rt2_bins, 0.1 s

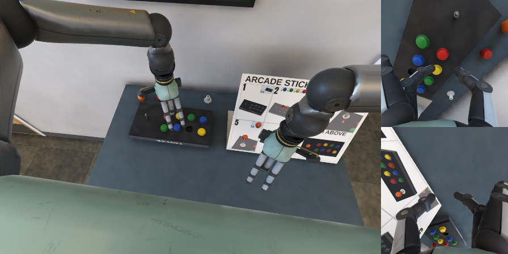R 357 -200 924, 0 1 -100, -94 35 0, 37, tips 0 -28 145, 23 98 133, 0 26 146, -23 98 133. L 531 151 898, -1 0 -100, 88 47 0, 37, tips 0 28 145, 23 -102 129, 0 -26 146, -23 -103 129. Base. Head 8 60. Camera 121 9 1475, 49 7 -87, 14 -99 0

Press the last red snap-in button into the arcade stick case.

0 128 128 128 128 128 128 180 128 128 128 128 128 128 128 128 128 128 128 128 134 132 129 129 128 141 180 128 128 128 128 128 128 128 128 128 128 128 128 128 128 128 128 128
